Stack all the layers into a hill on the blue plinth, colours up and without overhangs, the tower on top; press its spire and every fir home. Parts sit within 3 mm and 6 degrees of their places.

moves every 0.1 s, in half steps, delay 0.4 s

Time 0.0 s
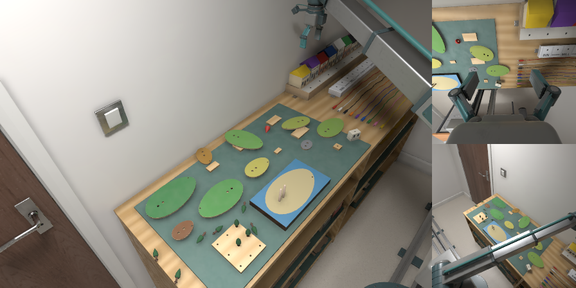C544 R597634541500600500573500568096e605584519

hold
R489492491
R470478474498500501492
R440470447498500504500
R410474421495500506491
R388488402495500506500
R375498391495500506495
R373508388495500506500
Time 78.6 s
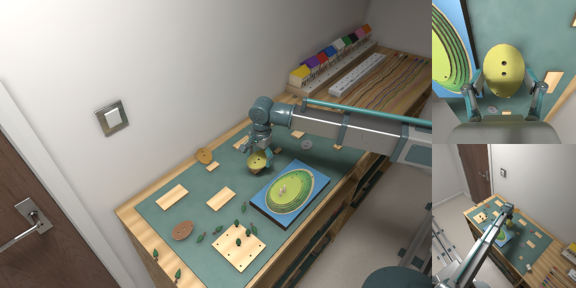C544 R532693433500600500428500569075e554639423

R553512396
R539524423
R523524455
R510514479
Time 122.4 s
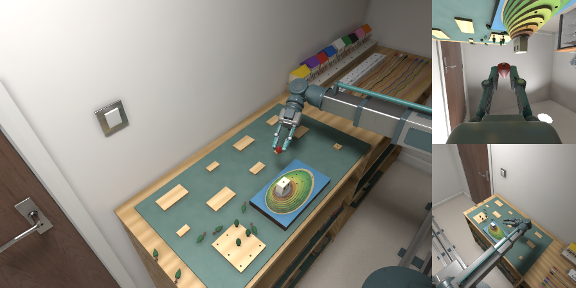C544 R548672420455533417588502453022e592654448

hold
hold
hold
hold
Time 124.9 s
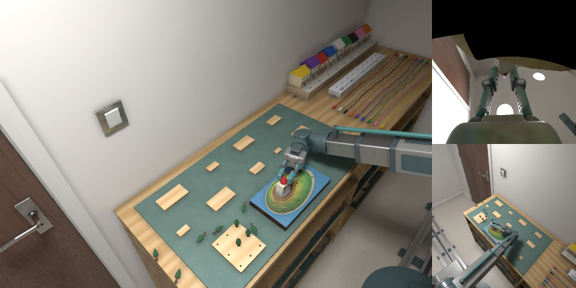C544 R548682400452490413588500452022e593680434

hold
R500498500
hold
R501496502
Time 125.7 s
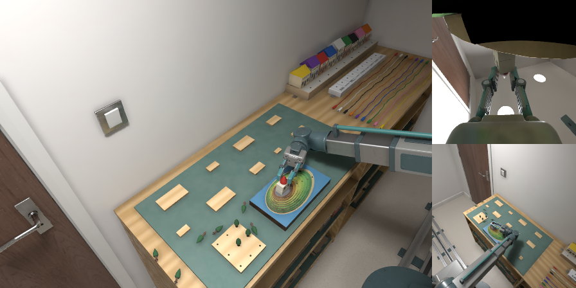C544 R548682400452492413588499452022e594679434

R501502502500500500510
R501504502500500500508
hold
R500502500
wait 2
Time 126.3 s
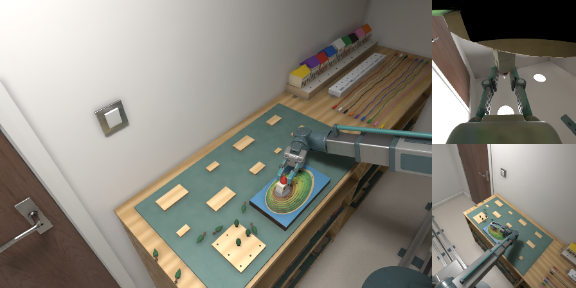C544 R548682400452492413588499452024e594679434

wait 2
R511480519
R515458533503498501500
R502430521511492505500
R482416488520482511500
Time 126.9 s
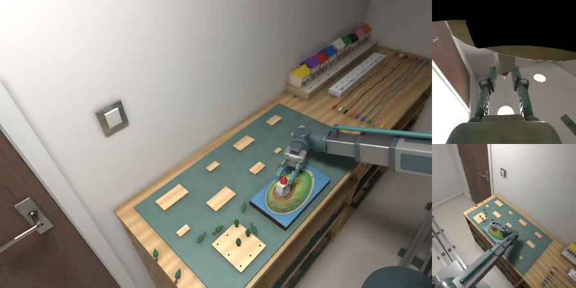C544 R548682400452492413588499452030e594679434

R473428446536466521500
R481454419549454530500
R489482409558446536500
R491498412561442536500
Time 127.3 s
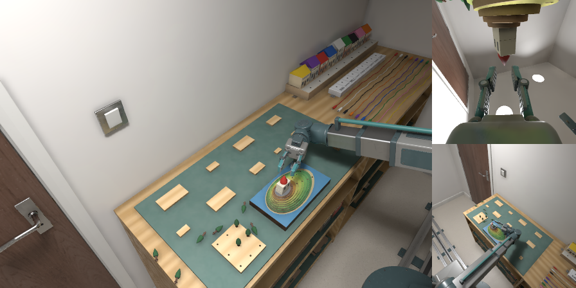C544 R548673403456496411589503455030e592669438

R487508424564440537500
R485514438564440537500
R477518452564442537500
R470522463564442537500
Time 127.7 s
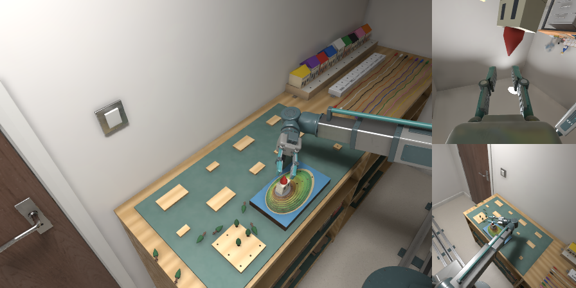C544 R546667390478516404595527483030e581657432

R459528475564442537500
R450530483564440537500
R439536493564440537500
R428538498564442537500
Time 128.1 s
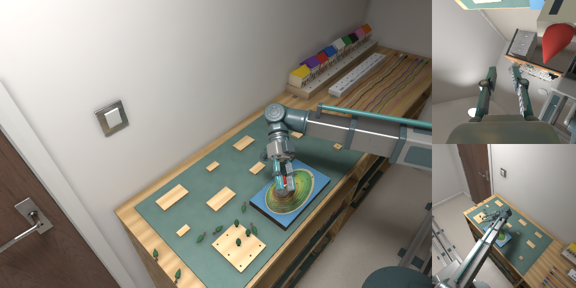C544 R543669380504550413585544529030e565642420

R416544501564442537500
R406548504564442537500
R394560504565442536500
R387570501562444535500
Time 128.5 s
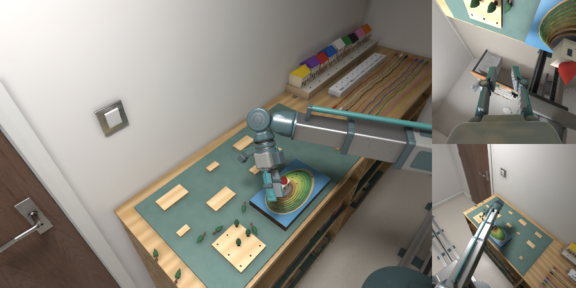C544 R532676377516583446553539575030e547630400

R405582492551456528500
R431584484533470521500
R463562484
R484534491506494505500
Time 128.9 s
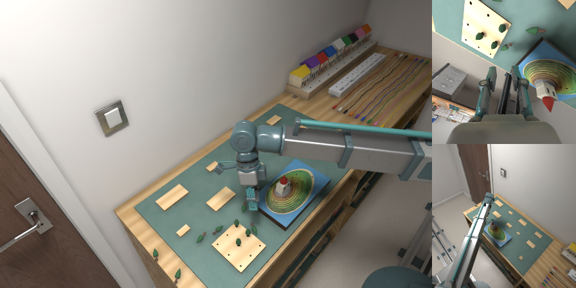C544 R515685377508599485517513598030e535631382

hold
R500502500
hold
hold
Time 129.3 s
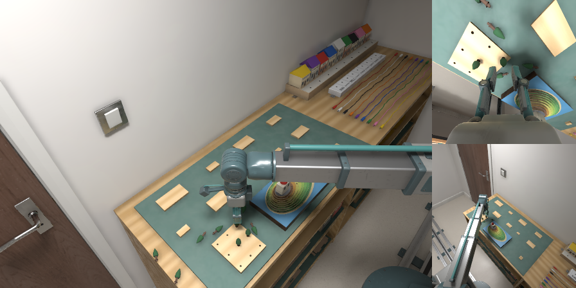C544 R506697375501600501503499600030e530639372

R500524500
R500546500498502501497
R500558500
R500550500
R500532500
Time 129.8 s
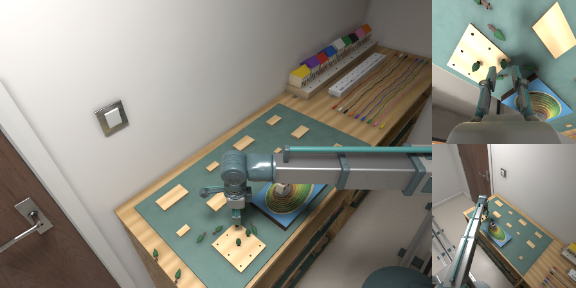C544 R506697375500600501503499600030e530640372

hold
hold
hold
R502500499500500500473
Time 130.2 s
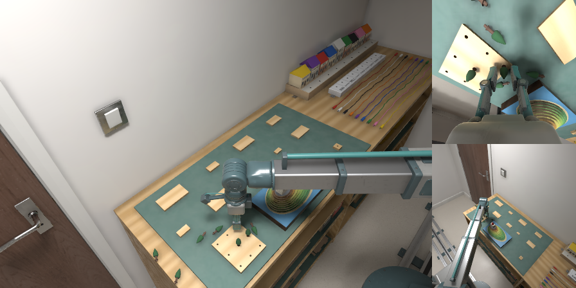C544 R506706375500600500504500600027e531648372

hold
hold
R500500500
hold
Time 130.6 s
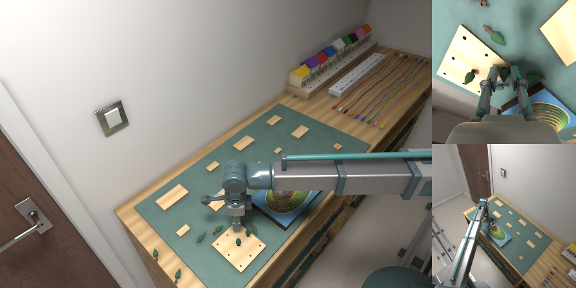C544 R506707375500600500504500600026e531648372

hold
hold
hold
R500472500
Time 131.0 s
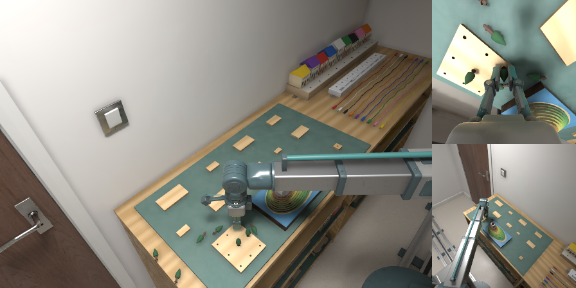C544 R506707375500600500504500600015e531648372

R500442500
R508398504500496500500
R516370509500492500500
R531352518500486500500
R548348525500480500500
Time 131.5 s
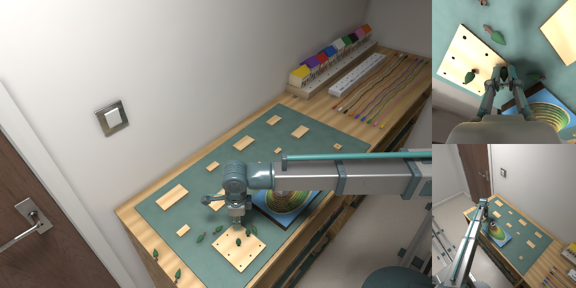C544 R506705375500600500504500600014e531645372

R567352534499476498500
R582360543499472498500
R598376552499468498500
R611394560500464500500
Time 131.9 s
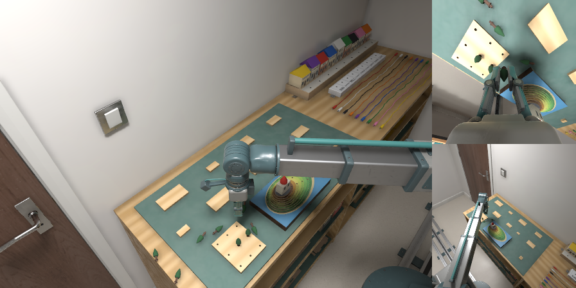C544 R509683377499600500499500600014e535625374

R625426567502462499500
R636464572502462499500
R630524567502468499500
R613576559502476499500
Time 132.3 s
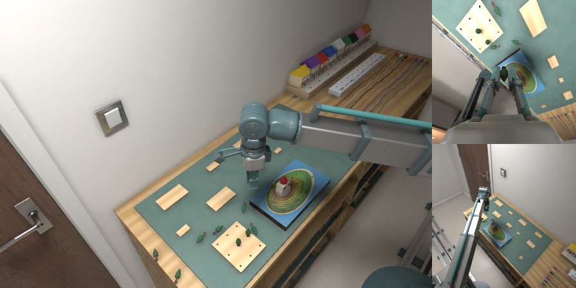C544 R521662383500600499485500599014e545610379

R582622543502486499500
R556646530
R533648516
R518634509500500500500
